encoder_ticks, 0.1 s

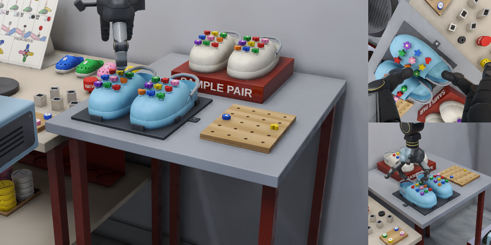R joints 3 33 4 107 -1 37 -29, 714 12 967, 6 3 -100, 86 50 7, 65, tips 0 -51 168, 30 125 157, 0 38 165, -30 124 157. Torso joints 531. Camera -504 -618 1386, 86 32 -40, 36 -93 1
2080,2421,2096,3266,2033,2466,1721,65,0,-51,168,30,125,157,0,38,165,-30,124,157,531

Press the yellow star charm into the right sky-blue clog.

2090,2367,2096,3290,2033,2507,1714,71,0,-48,175,30,124,157,0,46,177,-30,124,157,531
